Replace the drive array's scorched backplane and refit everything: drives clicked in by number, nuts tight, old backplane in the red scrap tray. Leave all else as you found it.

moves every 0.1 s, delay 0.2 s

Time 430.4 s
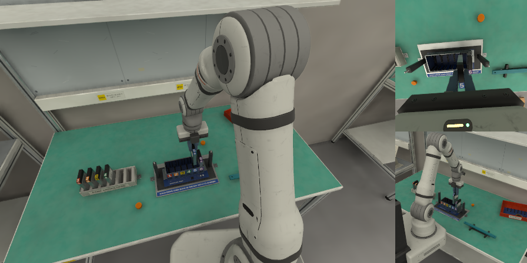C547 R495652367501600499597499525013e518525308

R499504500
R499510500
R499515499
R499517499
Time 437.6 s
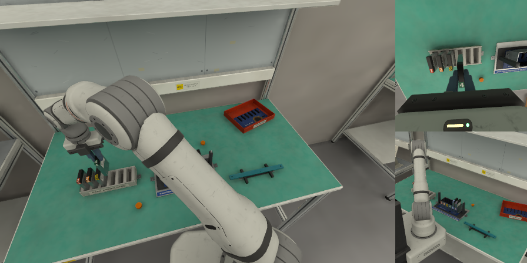C547 R405646352506600500597494524013e472547306

R551492508500500501500
R552497509
R552498509
R552497508500500501500
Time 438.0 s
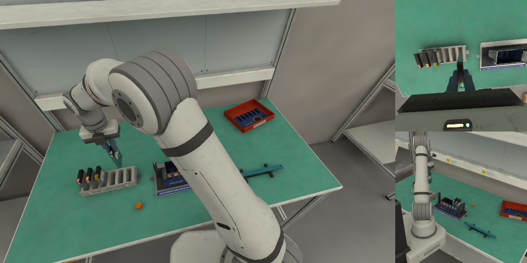C547 R423637355504600501597496524013e486535304

R552497508
R552497508
R552497509500500500500
R552497508499500501500
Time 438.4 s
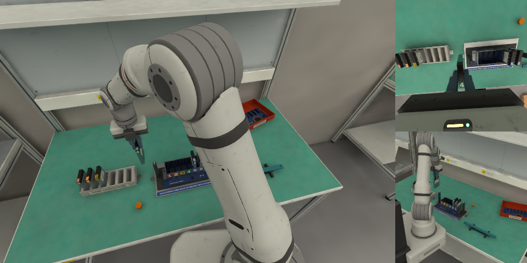C547 R446637359502600500597498525013e500528302

R552498508
R552501508
R549507508500500500500
R540521507
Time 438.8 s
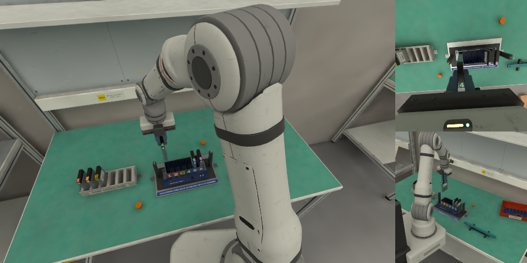C547 R469636362501600499597499525013e511523300

R529534506500500500500
R515536503
R505528501
R501514499
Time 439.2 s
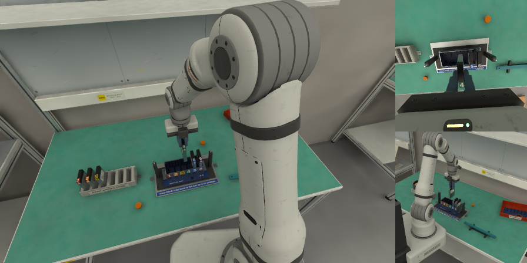C547 R487644365500600499597500525013e517523303

R500504500
hold
hold
R499503500500500501500
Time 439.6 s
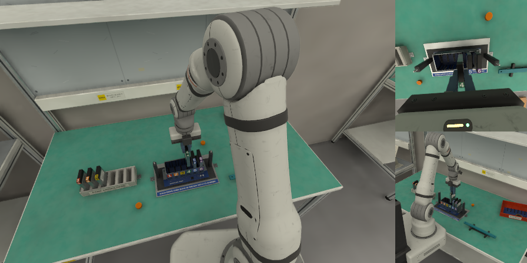C547 R488652365501600499597500525013e515525308

R499508499499500501500
R499513499
R499516500
R500517500
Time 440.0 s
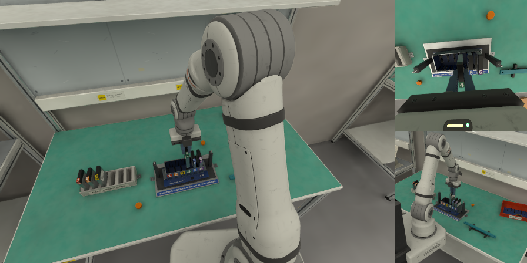C547 R488655365500600498597501525013e515526309

R500518500
R500519500
R500517500
R500514500
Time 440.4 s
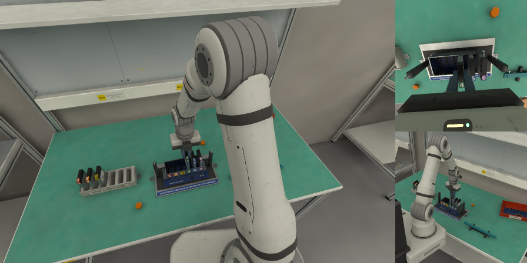C547 R488663365500600498597501525013e512529314

R500512500
R500511500
R499513500
R499514500
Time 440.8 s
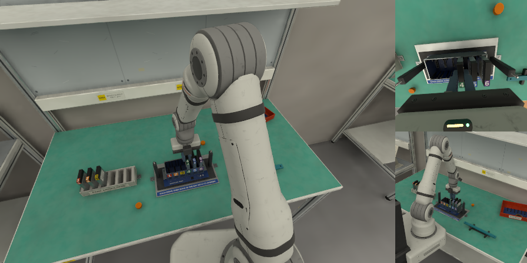C547 R488668366500600498597501525013e510532319

R499512500
R499505500
R499497500
R499495500
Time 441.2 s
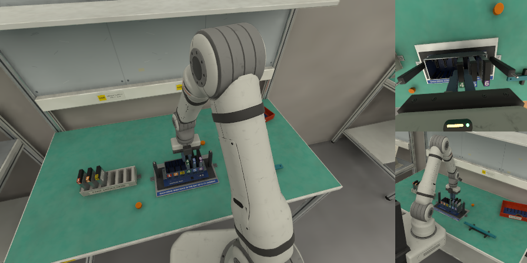C547 R488668366500600498597501525013e510533319

hold
hold
R499497500
R499500500500500500510
R499500500500500500506
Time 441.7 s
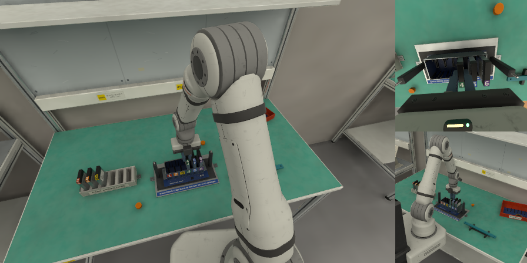C547 R488668365500600498597501525013e511532318

hold
hold
R500498500
R500488500
